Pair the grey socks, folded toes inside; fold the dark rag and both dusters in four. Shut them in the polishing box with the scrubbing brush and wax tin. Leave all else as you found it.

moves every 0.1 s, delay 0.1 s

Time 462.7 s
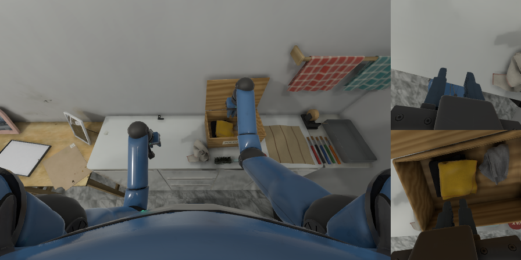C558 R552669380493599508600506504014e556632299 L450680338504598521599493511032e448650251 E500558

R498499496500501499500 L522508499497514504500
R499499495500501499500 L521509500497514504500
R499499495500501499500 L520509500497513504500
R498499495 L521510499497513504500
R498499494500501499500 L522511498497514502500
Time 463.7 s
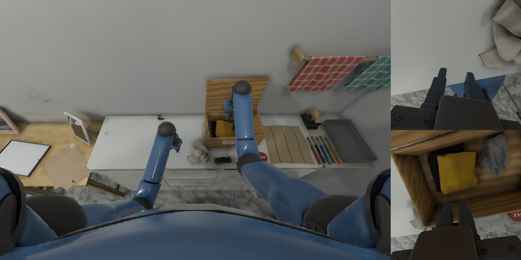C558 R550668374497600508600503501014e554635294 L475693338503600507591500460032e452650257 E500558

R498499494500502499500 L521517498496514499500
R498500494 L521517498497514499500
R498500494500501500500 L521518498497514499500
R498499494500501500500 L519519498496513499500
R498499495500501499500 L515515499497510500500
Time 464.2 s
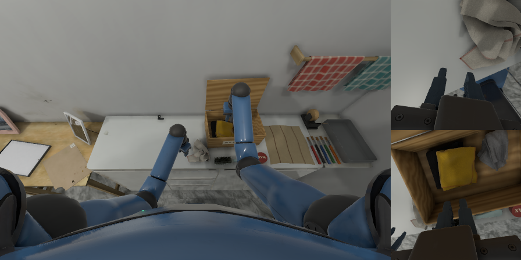C558 R549667371499600509600502498014e554637291 L486703337505600498577495437032e455649262 E500558

R498500497 L510510499498507500500
L505504499499504500500
hold
L500500500
hold
hold
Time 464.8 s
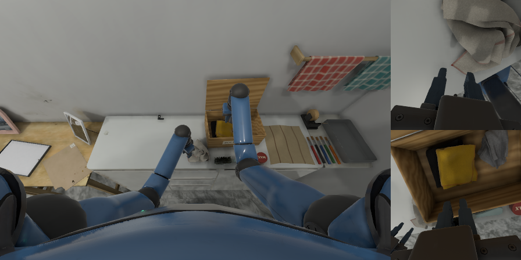C558 R548667370500600509600501497014e553638290 L490707336505600495571493430032e457648265 E500558

L500502500
L500506500500499499500
L500510500500498499500
L499513500500498500500
L499514500500498500500
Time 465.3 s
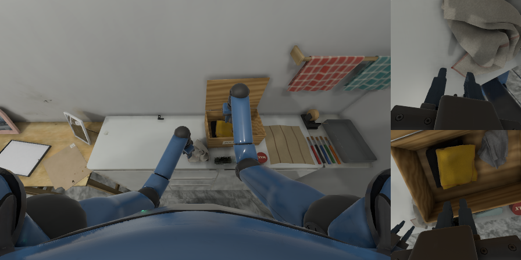C558 R548667370500600509600501497014e553638290 L490711336505600495573493432032e457648265 E500558

L500513500500497500500
L500510500
L500507500500499500500
hold
L500501499
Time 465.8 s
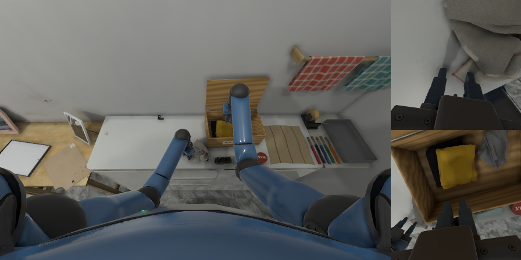C558 R548667370500600509600501497014e553638290 L490716337506600495575493434032e457648266 E500558

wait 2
L500500500
L500501500
L500503500
L500504500
L500503500
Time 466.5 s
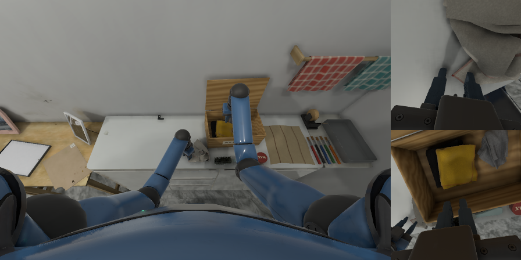C558 R548667370500600509600501497014e553638290 L490717336506600495575493434032e457648266 E500558

L500503500
L500505500
L500500500
hold
hold
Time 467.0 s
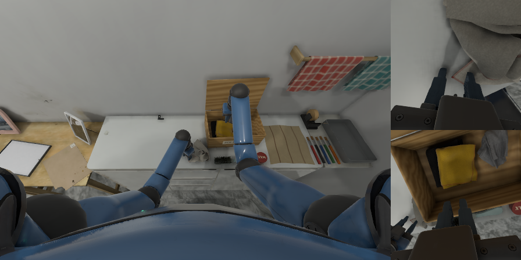C558 R548667370500600509600501497014e553638291 L490718337505600496575493434032e457648266 E500558

hold
hold
hold
hold
L500501500
